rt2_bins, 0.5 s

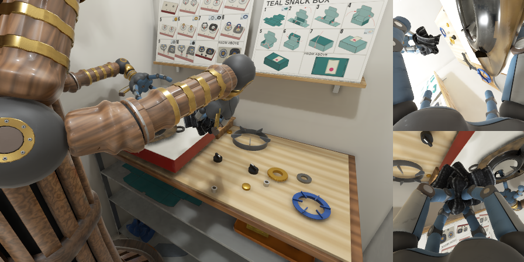R 304 -433 1077, 69 27 -67, 41 62 68, 16, tips 0 -19 175, 18 1 174, -6 17 176, -22 -4 178. L 533 -165 1040, -43 -76 -49, -5 56 -82, 195, tips 0 120 173, 120 0 173, 0 -120 173, -120 0 173. Base. Camera -374 -473 1362, 88 11 -47, 12 -99 -1

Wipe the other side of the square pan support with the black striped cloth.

0 128 128 128 128 128 128 253 128 128 128 128 128 128 128 128 128 128 128 128 138 135 111 153 114 128 0 128 128 128 128 128 128 128 128 128 128 128 128 128 128 128
